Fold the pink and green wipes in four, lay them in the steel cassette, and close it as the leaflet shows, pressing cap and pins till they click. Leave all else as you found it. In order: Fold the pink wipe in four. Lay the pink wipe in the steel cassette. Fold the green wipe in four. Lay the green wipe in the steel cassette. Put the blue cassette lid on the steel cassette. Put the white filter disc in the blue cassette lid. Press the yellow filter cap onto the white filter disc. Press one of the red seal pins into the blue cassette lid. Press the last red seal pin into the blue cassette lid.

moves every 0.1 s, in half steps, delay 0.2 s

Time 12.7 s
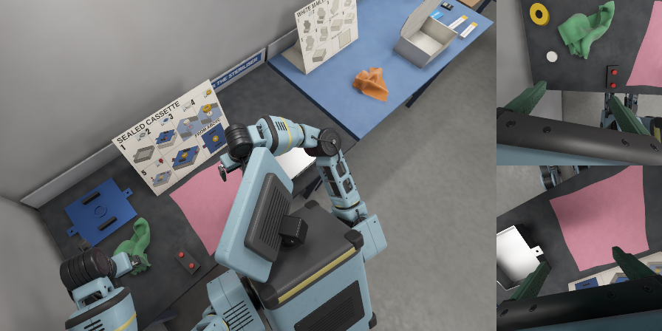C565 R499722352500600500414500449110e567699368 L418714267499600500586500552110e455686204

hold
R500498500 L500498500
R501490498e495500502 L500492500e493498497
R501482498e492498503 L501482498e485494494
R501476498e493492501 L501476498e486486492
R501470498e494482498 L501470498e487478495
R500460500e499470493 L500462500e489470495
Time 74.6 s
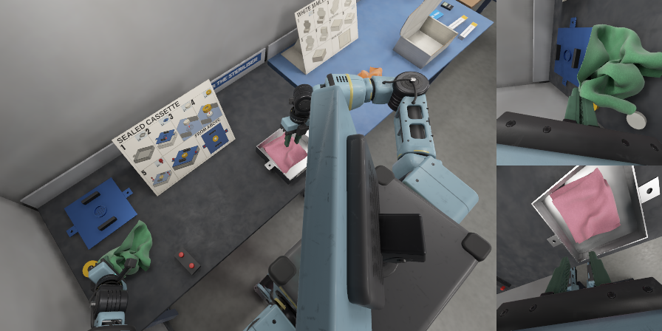C565 R548734387494597475592515535034e626666394 L391734279453568556544574448002e446668183

R473492480473534502500e497506501 L549394533472506480500
R473492480473534502500e499504502 L553394535472506480500
R473492480473534502500 L554394537472508480500e465454570
R473490480473534502500 L557396539472508480500
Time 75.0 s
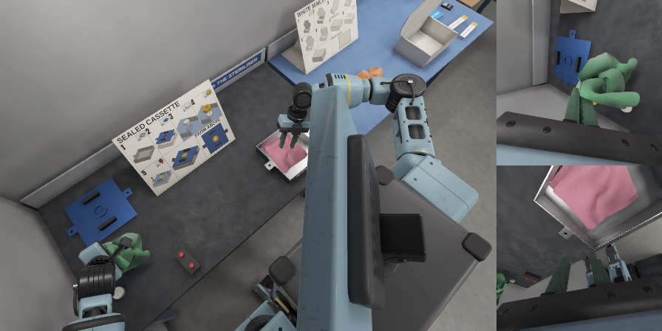C565 R542732383484590460598521508034e626668394 L400711285463582544551558436002e444664188

R473490482473534502500 L564400544473506480500
R473492482473534502500 L572410547473506480500
R471492481475534503500 L576418551476504484500e486438592
R473490482475534503500 L581428555481504488500e496432587
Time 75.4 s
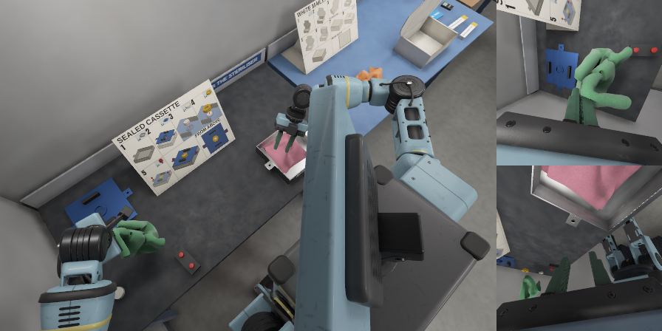C565 R536730378471580448596520479034e626670394 L413690293478593528553536423002e437654203

R473490482473534502500 L586440559486502492500e503438581
R473490482473534502500 L590452561490502494500e507450583
R472490484475534503500 L591460562493502495500e511458578
R474492485475532503500 L591468562493502495500e517458580
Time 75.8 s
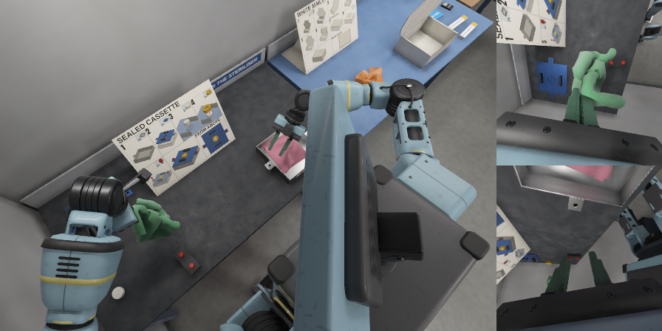C565 R530728375456569443586515452034e628673394 L430674304488598515553519418002e436640222

R478492486478530502500 L593470562494502493500e522460583
R480494490480526501500 L595470563494502493500e528462585
R485492494486518503500 L595468563493502495500e534464585
R491498496490512502500 L593474562493502495500e539468588
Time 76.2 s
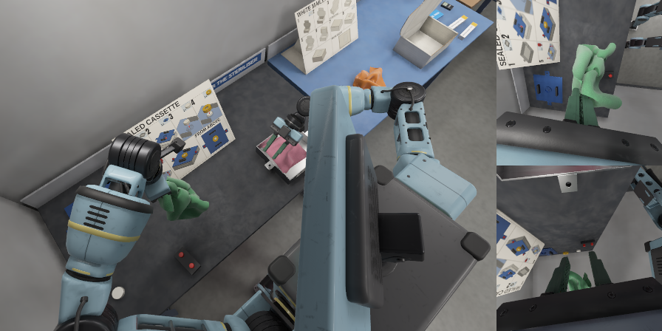C565 R525727371442558443572505431034e631675393 L450666318492599510553512416002e439631240

R494498498496506500500 L595470563493502495500e547470586
L593470562493502495500e554470585
R501500498500500500500 L593472562493502495500e560474581
L588472558496502494500e560480575
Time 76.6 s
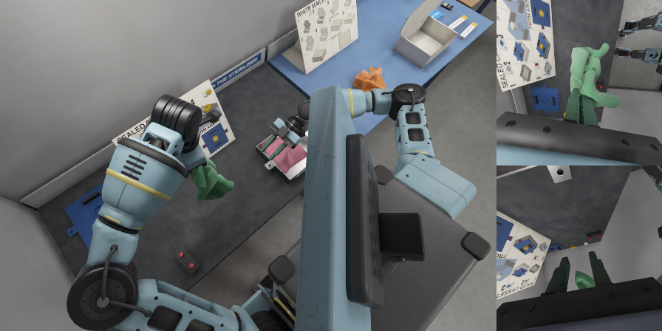C565 R522726370436553445565500424034e632676393 L471660331496600505552506415002e448624258

L572474545497502497500e554484557
R500502500 L548486531497500497500e539492542
L524494516
hold
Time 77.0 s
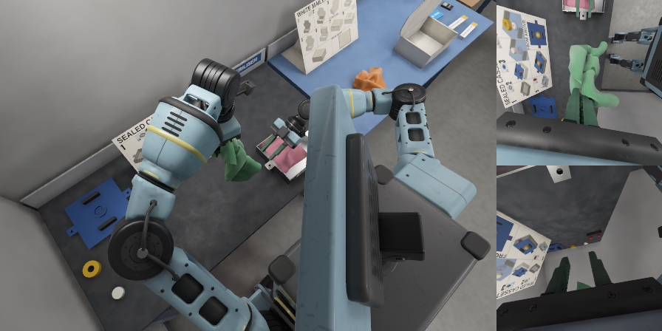C565 R522725370435553445565500424034e632676393 L491653344500600500550500414002e463618276

hold
hold
hold
hold
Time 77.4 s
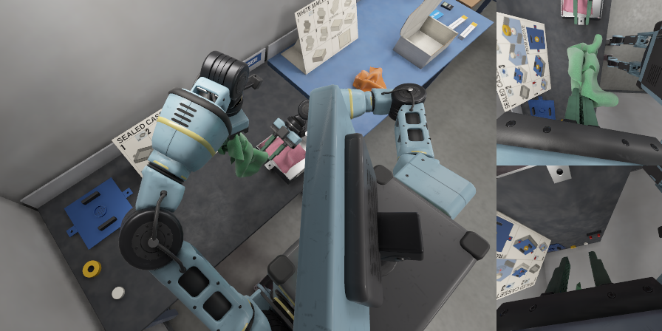C565 R522725370435553445565500424034e632676393 L492653345501600500551500414002e463618277

hold
hold
hold
hold
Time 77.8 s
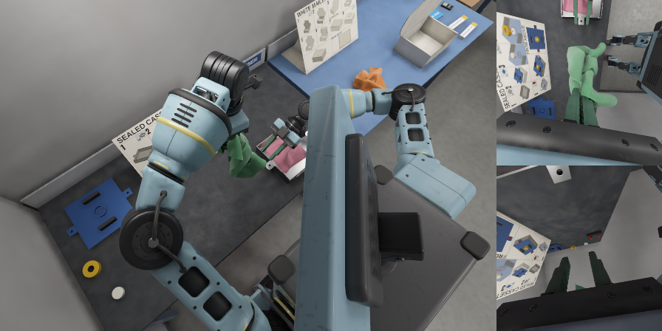C565 R522726370435553445565500424034e632676393 L492653345501600500551500414002e463618277

hold
hold
hold
hold
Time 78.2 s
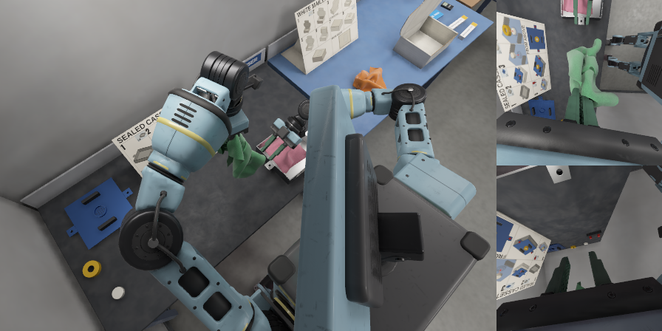C565 R522726370436553445565500424034e632676393 L492653345501600500551500414002e463618277

hold
hold
hold
hold
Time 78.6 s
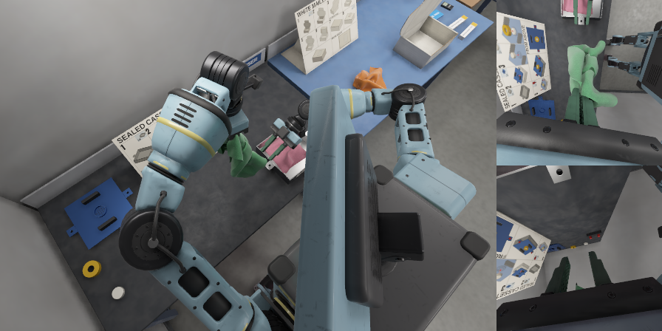C565 R522726370436553445565500424034e632676393 L492653345501600500551500414002e463618277

hold
hold
hold
hold
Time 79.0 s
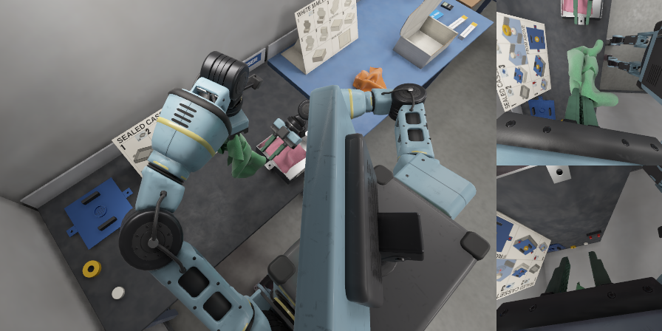C565 R522726370436553445565500424034e632676393 L492653345501600500551500414002e463618277

hold
hold
hold
hold
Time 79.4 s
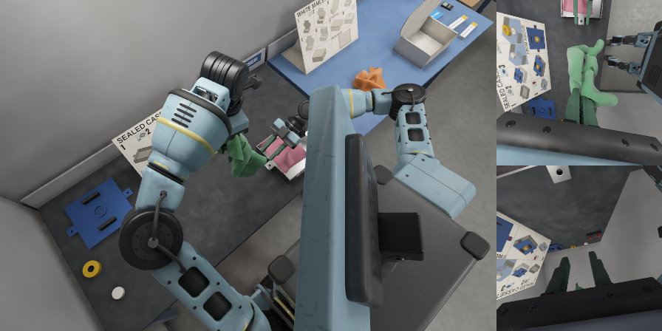C565 R522726370436553445565500424034e632676393 L492653345501600500551500414002e463618277

hold
hold
hold
hold
hold
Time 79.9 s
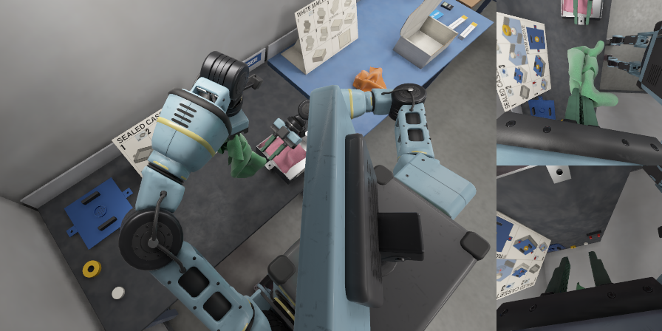C565 R522726370436553445565500424034e632676393 L492653345501600500551500414002e463618277

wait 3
R507480483491506511510
R515456463481512525500
R524440447474516537500
R526432442472520542500
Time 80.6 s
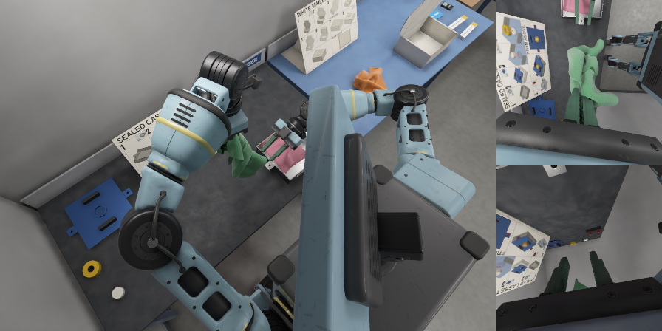C565 R523721366429544445562500421044e637678391 L492653345501600500551500414002e463618277

R522440451474518537500
R517452464480514527500
R509474482489508515500
R502492494495502507500
